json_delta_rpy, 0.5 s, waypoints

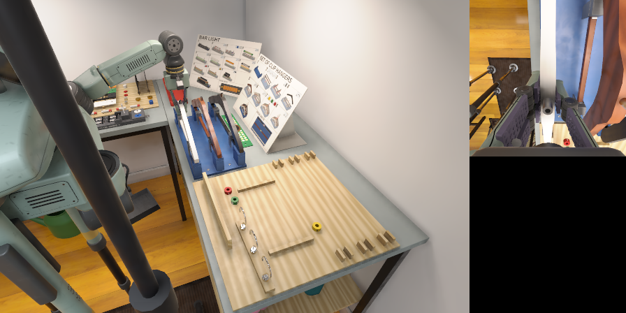R 507 415 180, -1 0 -100, 100 -4 -1, 15. Base. Camera 376 -520 681, 27 73 -63, 93 -37 -3

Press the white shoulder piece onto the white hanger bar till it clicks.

{"arm": {"position": {"x": 0.0, "y": 0.1, "z": -1.8}, "grip": 0.32}, "base": {"forward": 0.0, "left": -0.1, "turn_left": 0.0}}
